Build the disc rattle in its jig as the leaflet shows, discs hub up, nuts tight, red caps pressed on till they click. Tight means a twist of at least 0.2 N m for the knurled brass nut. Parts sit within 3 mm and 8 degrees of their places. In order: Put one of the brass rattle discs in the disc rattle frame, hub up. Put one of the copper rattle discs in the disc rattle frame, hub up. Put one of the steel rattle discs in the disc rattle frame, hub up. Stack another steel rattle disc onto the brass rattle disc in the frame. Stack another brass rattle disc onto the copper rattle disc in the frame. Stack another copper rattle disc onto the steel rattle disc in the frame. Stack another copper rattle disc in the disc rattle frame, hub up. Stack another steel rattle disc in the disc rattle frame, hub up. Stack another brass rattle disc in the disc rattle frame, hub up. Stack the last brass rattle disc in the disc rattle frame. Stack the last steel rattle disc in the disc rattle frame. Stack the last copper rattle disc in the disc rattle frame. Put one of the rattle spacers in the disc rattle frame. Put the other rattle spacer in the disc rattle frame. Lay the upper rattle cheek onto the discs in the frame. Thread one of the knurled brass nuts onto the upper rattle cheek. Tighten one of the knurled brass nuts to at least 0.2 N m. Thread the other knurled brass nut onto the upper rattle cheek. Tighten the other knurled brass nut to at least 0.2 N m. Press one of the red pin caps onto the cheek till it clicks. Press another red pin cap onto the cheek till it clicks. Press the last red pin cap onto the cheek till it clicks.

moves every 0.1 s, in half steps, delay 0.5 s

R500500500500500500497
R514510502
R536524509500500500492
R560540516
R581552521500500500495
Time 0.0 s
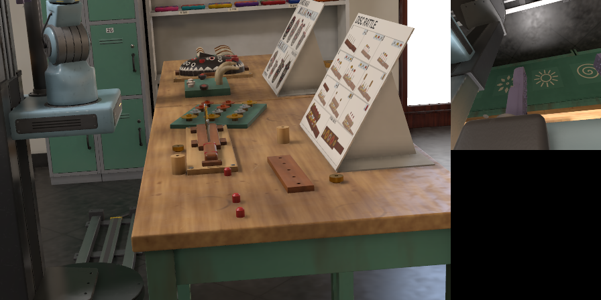C514 R385519694500600500507500400072e391454775

R593560524
R599564525500500500494
R599566525
R599566525500500500495
R600564527
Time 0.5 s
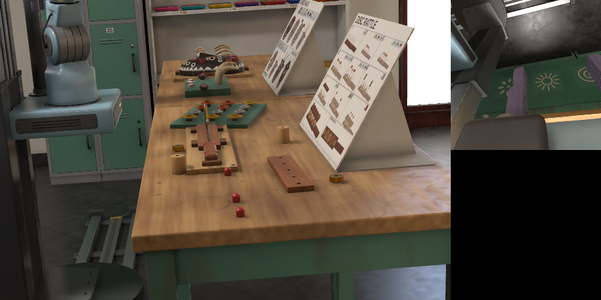C514 R397527698500600500507500400059e393454776

R600564527499500498494
R599564525
R598564524500500500495
R599566525
R599564525500500500494
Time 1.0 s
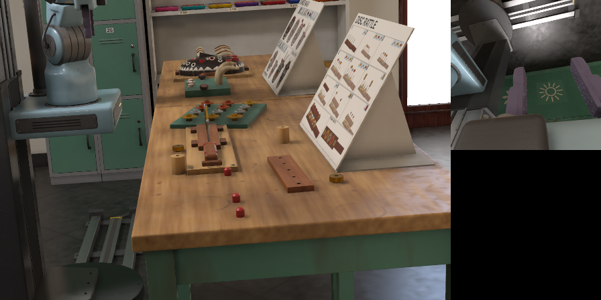C514 R424544705499600500507500400048e402456774

R599564525
R602566526499498498494
R599564525
R597564526499500498496
R592564523
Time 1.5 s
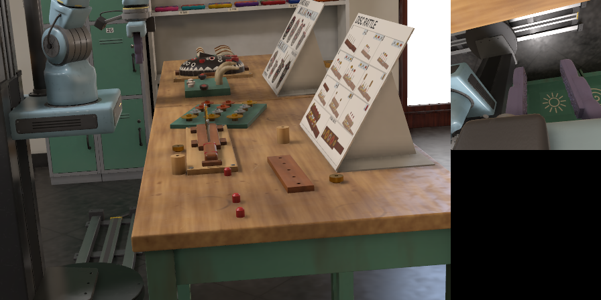C514 R451562712499600500507500400031e419462768

R584560521
R562552515
R535542507
R514528502
hold
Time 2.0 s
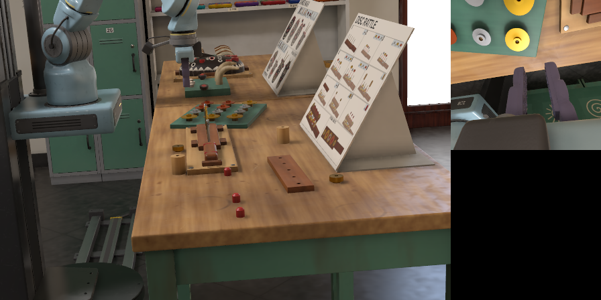C514 R478580719500600500507500400021e439474765

hold
hold
R499502498
R499512498
R499524496
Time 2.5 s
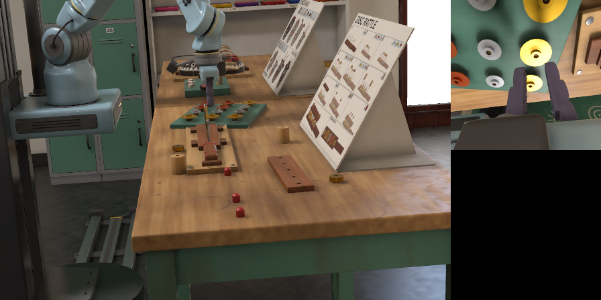C514 R487590721500600500507500400021e447481764

R499530496
R499528496500500500496
R501520494e512514496
R500512493
hold
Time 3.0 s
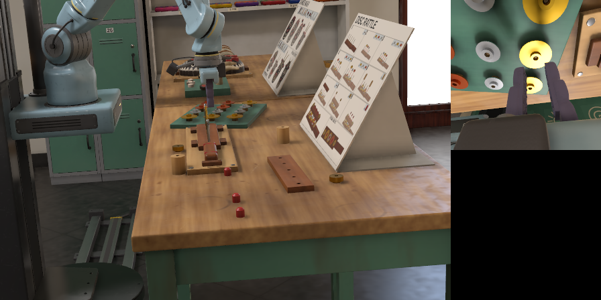C514 R487592721500600500507500400021e448483763

hold
R500500500500500500483
hold
hold
hold
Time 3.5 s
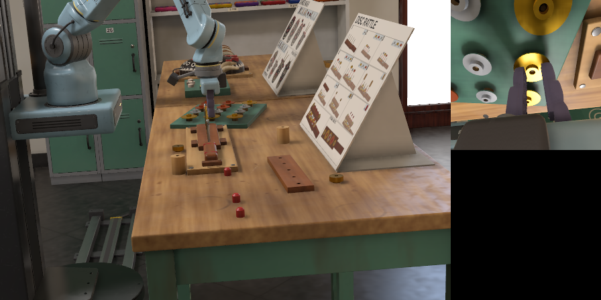C514 R487597719500600500507500400017e450486761

hold
hold
R500478497
R500454493
R497438472
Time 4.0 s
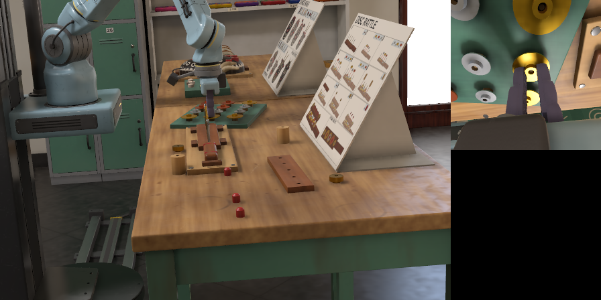C514 R487597719500600500507500400012e450486761

R497438443
R493448411
R493460390
R492474385
R493482390
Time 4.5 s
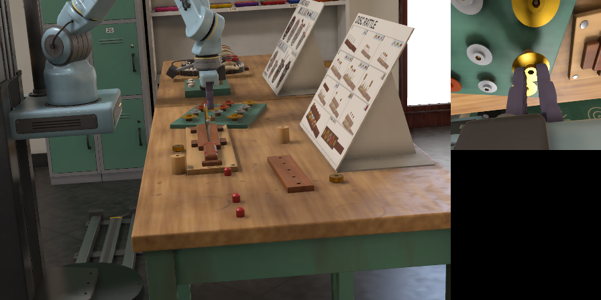C514 R487588717500600500507499400012e447482762

R495498420500500500500
R496510453
R499510481
hold
hold
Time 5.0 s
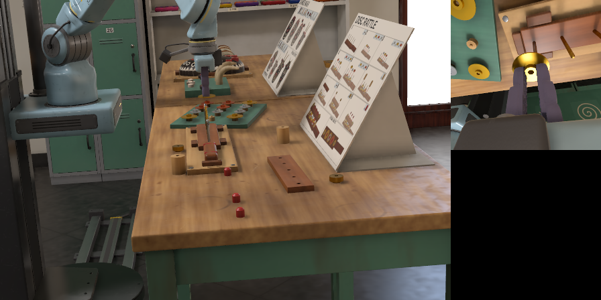C514 R485578689500600500507500400012e444488748

hold
R500508497
R504518495
R504522495
R502516499
hold
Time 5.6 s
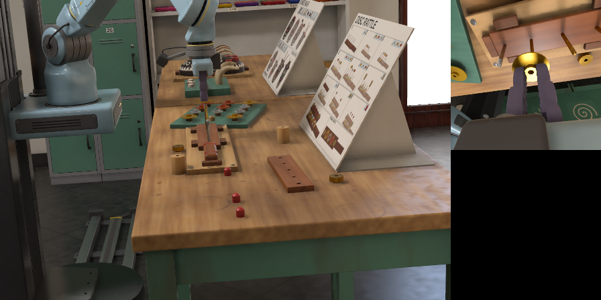C514 R484580683500600500507500400012e444492743

R500502500
hold
hold
R500520500
R500542500
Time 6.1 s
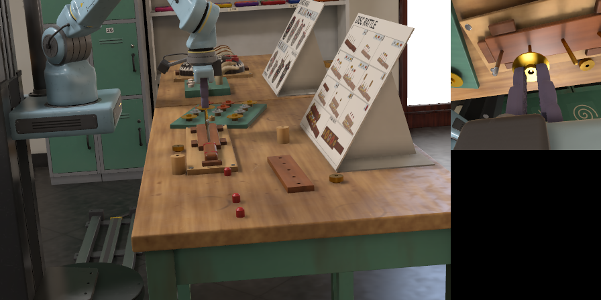C514 R485584682500600500507500400012e445494742

R500552500
R500546500
R500536500
R500522500
R500510500
hold
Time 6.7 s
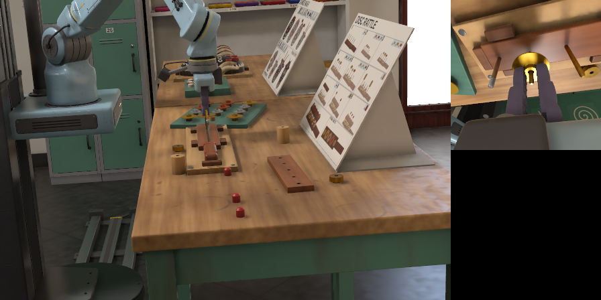C514 R485591682500600500507500400012e447498740

R500500500
hold
R500500500500500500510
R500500500500500500509
hold
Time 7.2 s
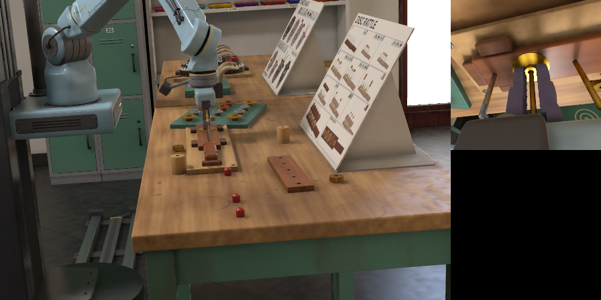C514 R485597682500600500507500400012e448500739

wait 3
R500476503e501488512
R499450506
R501430509
R501426509
R503438525
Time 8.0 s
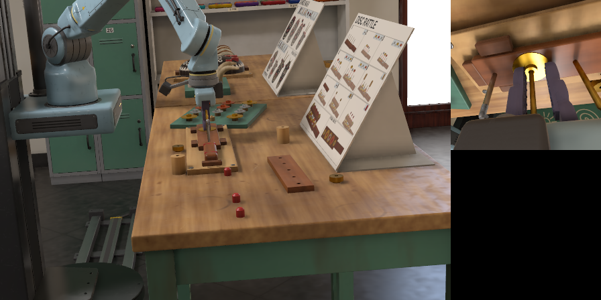C514 R485597682500600500507500400021e448500739

R506458547
R511480578
R515496600
R517508613
R515518614
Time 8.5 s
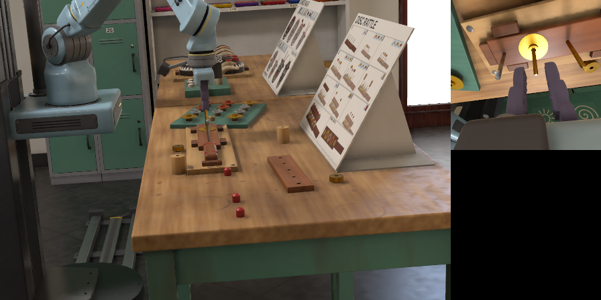C514 R485582684500600500507500400021e445491745

R515522614
R518524615
R517524613
R516524612500502500500e514490564
R514524603e515494558
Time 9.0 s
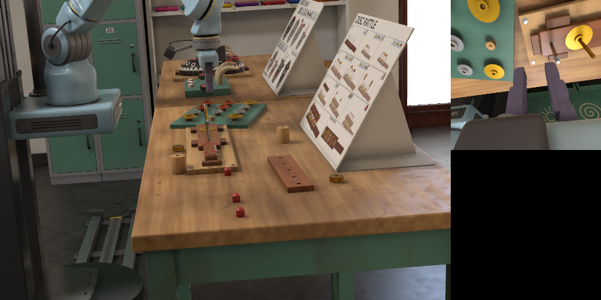C514 R488578705500600500507500400021e445482758

R513524587e512500545
R507526554e513506525
R503528528e514510510
R501518509e510508500
Re504504499
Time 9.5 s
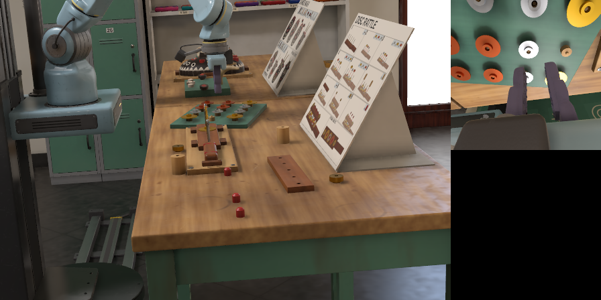C514 R492585739500600500506500400021e448477778

R500500500
hold
R500502500
R502510499
R503518498
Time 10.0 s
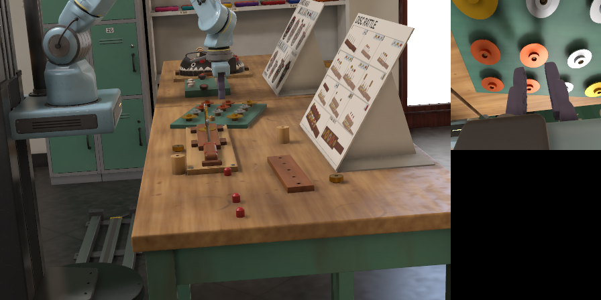C514 R494591749500600500506500400021e450478781

R503524498
R500524497500500500496
R502518496
R501510494
hold
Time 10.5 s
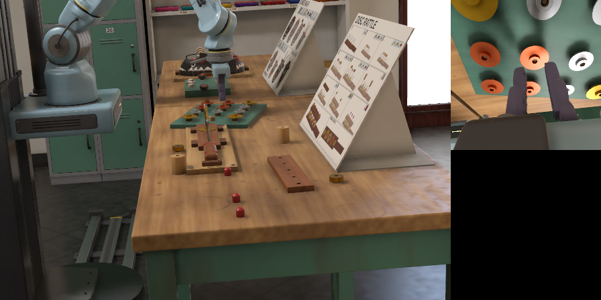C514 R494593749500600500507500400021e452480781

hold
R499502498500500500492
R499502498500500500492
R500502500500500500487
hold
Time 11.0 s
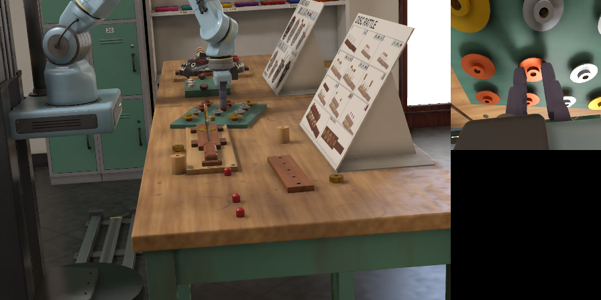C514 R494597749500600500507500400017e454482779

hold
hold
hold
hold
R499484498
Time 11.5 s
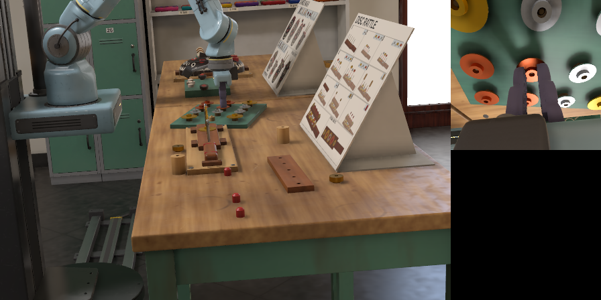C514 R494597748500600500507500400012e454482779

R497464490
R494450457
R493452424
R490462399
R486470384
R485476376
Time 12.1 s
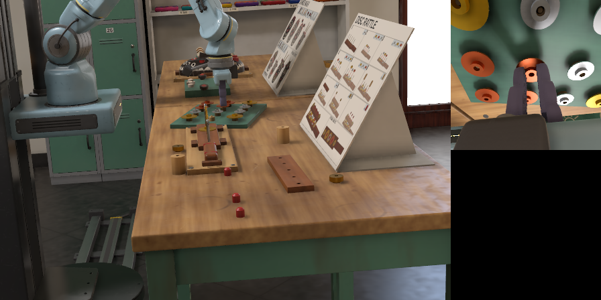C514 R494593747500600500507500400012e452480779

R485480376
R486482377500500500500
R487482374e498538432
R487484374e498544432
R486484377
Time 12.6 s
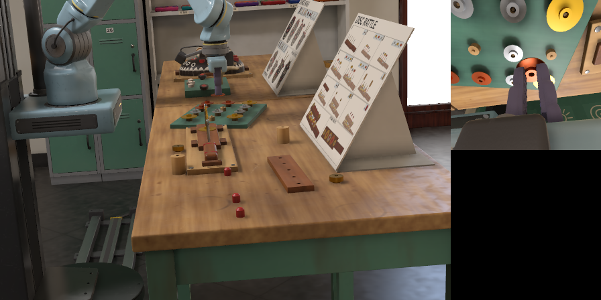C514 R491583720500600500507500400012e447480765

R485490383
R489500398
R493514431
R496522463
R500516486
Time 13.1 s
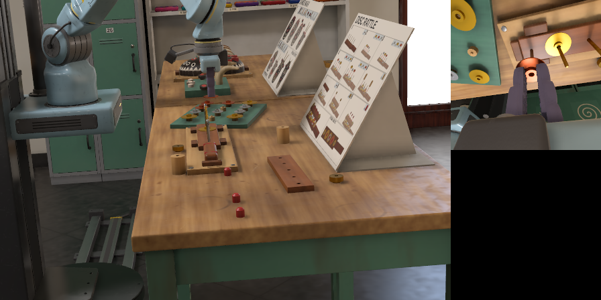C514 R488578686500600500507500400012e446491746

hold
hold
hold
R501506502
R501510502
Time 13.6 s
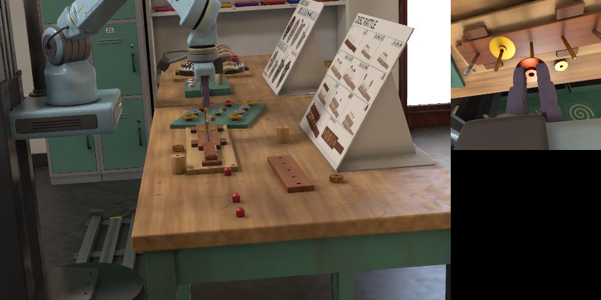C514 R486581670500600500506500400012e445501735

R501512502
R501510502
R500508500
hold
R500500500
hold
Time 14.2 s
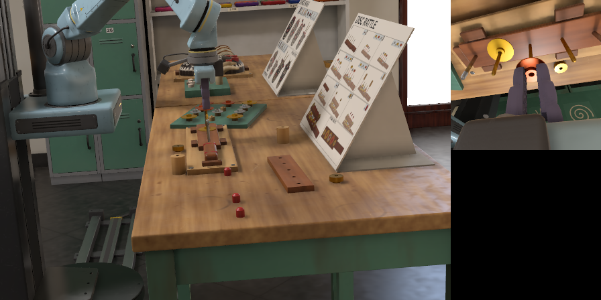C514 R486583670500600500507500400012e445502735

R500502500
R500520500
R500540500
R500550500
R500546500
R500536500
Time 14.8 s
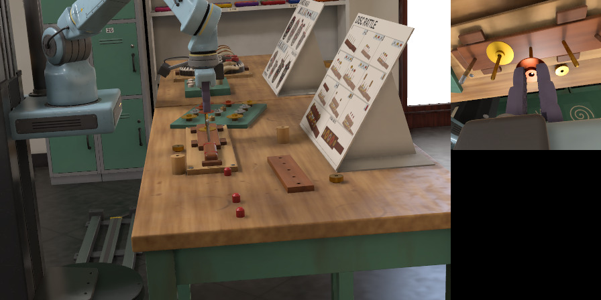C514 R486584670500600500506500400012e445503734

R500522500
R500510500
hold
hold
hold
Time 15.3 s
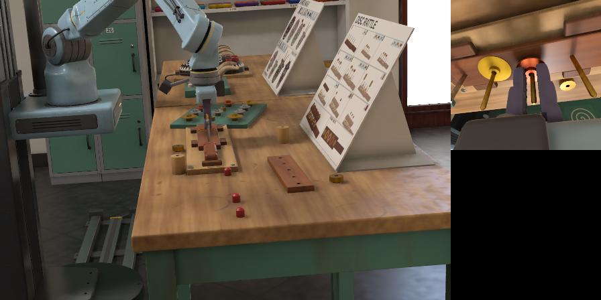C514 R486595670500600500506500400012e447507733

R500500500500500500510
R500500500500500500509
hold
hold
hold
hold
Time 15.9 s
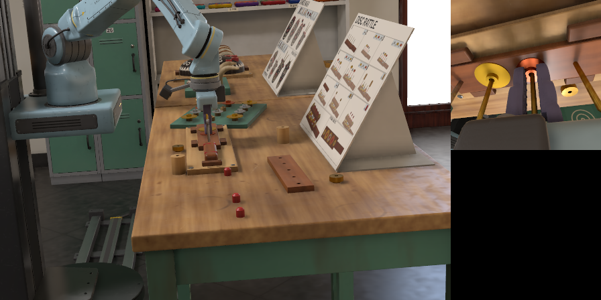C514 R486597670500600500506500400012e447509732

R500482503
R499460506
R499438506
R500428503
R500434500
R500448500
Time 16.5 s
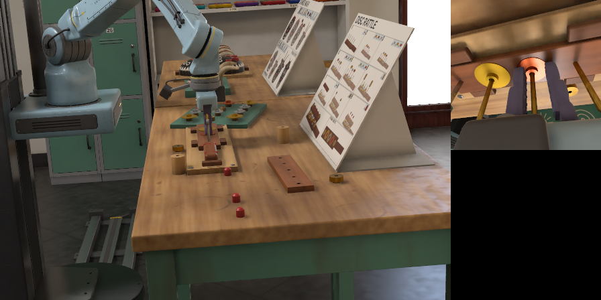C514 R486595670500600500506500400021e447508732

R502472499
R500490500
hold
hold
hold
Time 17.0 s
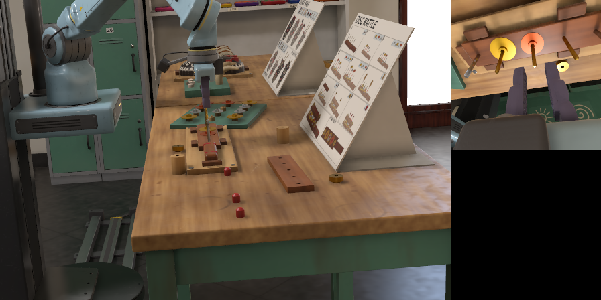C514 R486579671500600500506500400021e444500736

B500496500
B500489500
B500481500
B500474500
B500467500
B500460500
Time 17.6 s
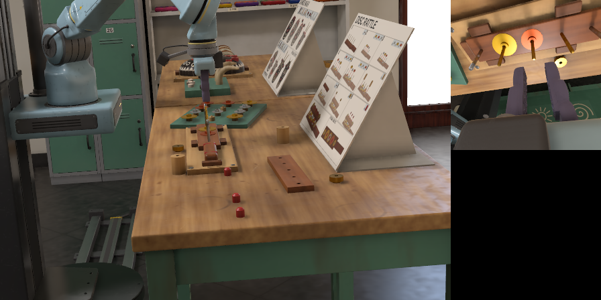C514 R486578671500600500506500400021e444500735

B499454500
B499448501
B500443501
B500439500
B500436500
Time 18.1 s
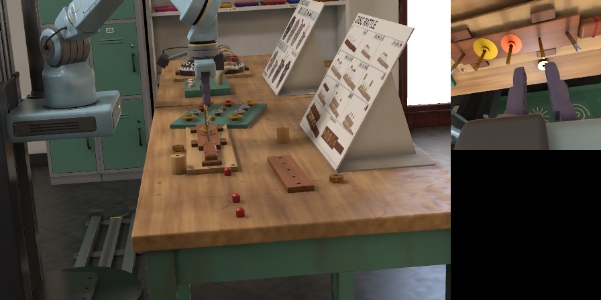C514 R487578658500600500506500400021e445500720

B500434500
B499432500
B499431500
B500430501
B500432501
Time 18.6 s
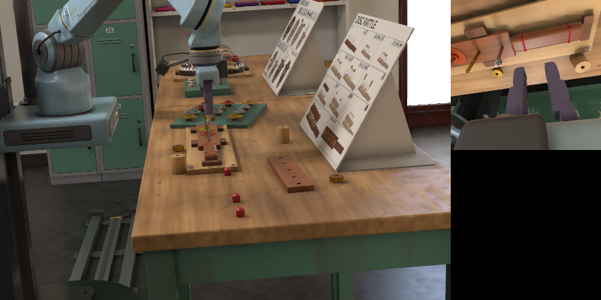C514 R488578631500600500507500400021e446500696

B499434500
B499436500
B500440500
B500445500
B499449500
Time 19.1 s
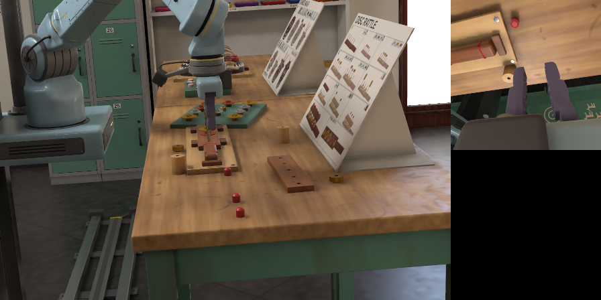C514 R491578591500600500507500400021e449500652

B499455500
B500460501
B500467501
B500475500
B500483500
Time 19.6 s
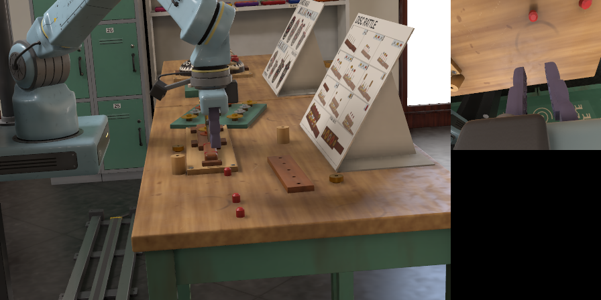C514 R492578558500600500507500400021e450500620

B500490500
hold
hold
hold
hold
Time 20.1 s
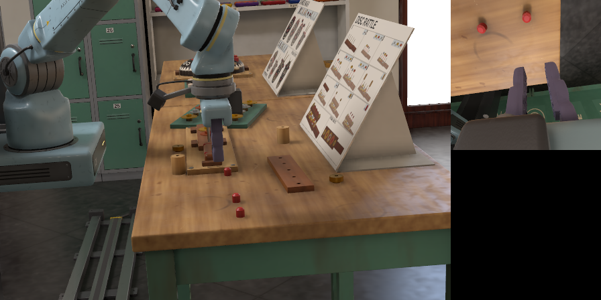C514 R493578540500600500507500400021e451500604

hold
R502500523
R503502552
R506502584
R507504603
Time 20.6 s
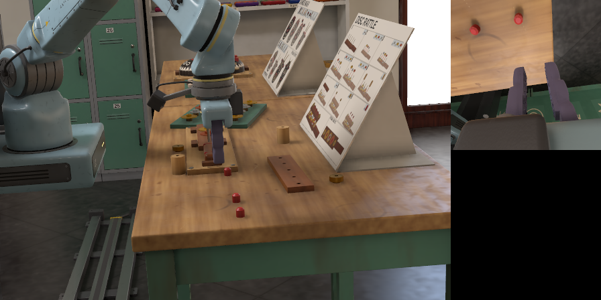C514 R493578538500600500507500400021e451500603

R508504617
R508504622
R509504623
R509504623
R508504625
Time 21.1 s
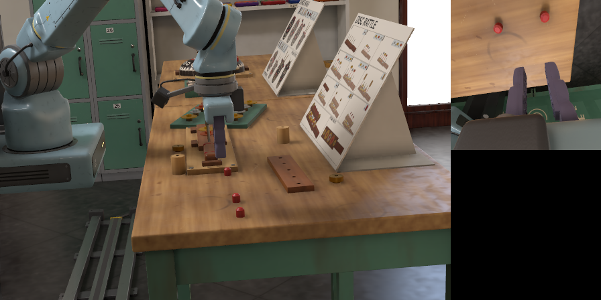C514 R495578555500600500507500400021e452490613

R508504625
R508504622
R509504623
R509504623e498482573
R508504625e499484574
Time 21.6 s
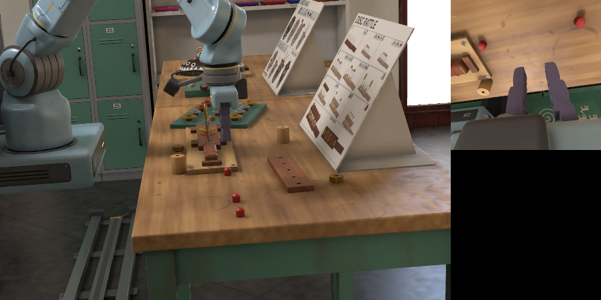C514 R497580588500600500507500400021e451478633

R508504625
R508506622
R508506622
R509504623
R508504625
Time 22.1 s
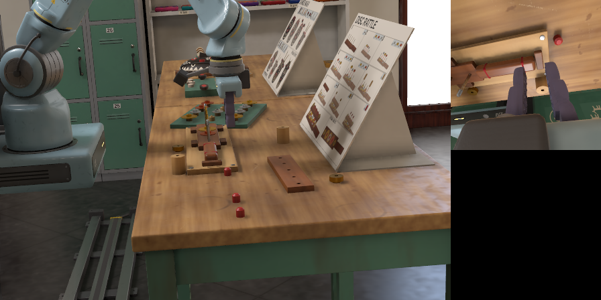C514 R499581622500600500507500400021e450472653

R508504622
R509504623
R509506623
R509506623
R508504625
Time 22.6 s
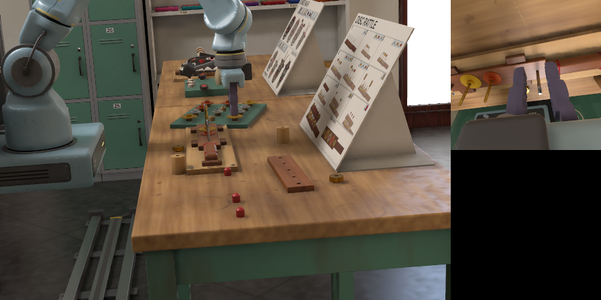C514 R501582656500600500507500400021e448470670

R508504622
R508504622
R508506622e494526571
R508506622
R508508615
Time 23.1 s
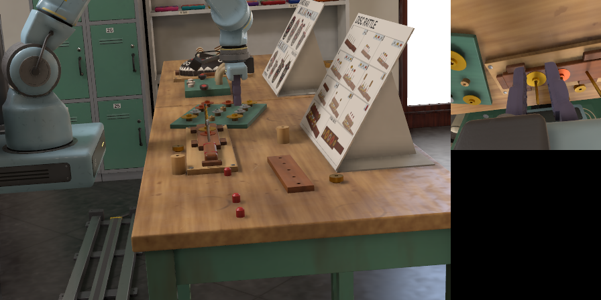C514 R503583689500600500507500400021e447472688

R508512597
R505520565
R502524533
R501516512
hold
